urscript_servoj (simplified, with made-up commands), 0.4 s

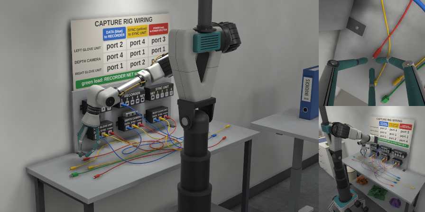R joints 66 9 -103 85 59 -59 -91, 552 155 38, 15 22 -96, -99 6 -13, 24, tips 0 -19 199, 16 9 199, -16 9 199. Torso joints 486. Base. Camera -1193 1428 843, 68 -69 -26, -71 -70 1
servoj([1.1535, 0.1552, -1.8046, 1.4854, 1.0224, -1.0244, -1.5886])
rq_move(220)
set_thumb([0.000, -0.019, 0.199])
set_index([0.016, 0.009, 0.199])
set_middle([-0.016, 0.009, 0.199])
set_torso([0.486])
set_base([0.000, 0.000, 0.0000])

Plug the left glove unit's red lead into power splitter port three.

servoj([1.1469, 0.2167, -1.8315, 1.5259, 1.0013, -0.9897, -1.5879])
set_thumb([0.000, -0.019, 0.200])
set_middle([-0.016, 0.010, 0.199])
set_base([0.000, 0.000, 0.0001])
